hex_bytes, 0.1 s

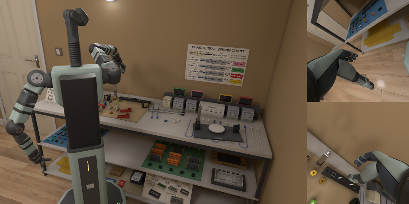R -274 558 1910, -1 100 0, 46 0 89, 35, tips 12 16 105, 20 64 105, 5 64 105, -8 34 55. L -763 1092 1254, 1 100 2, 34 1 -94, 81, tips 13 10 103, 18 -89 104, 3 -90 105, -11 -90 102. Base. Camera 1620, 1 40 92, 100 -3 0

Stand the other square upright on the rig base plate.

91A8388738047F87668FE8008008008008008008008008008008008008008008007FE807800000800800800800800800800800800800800800800800800
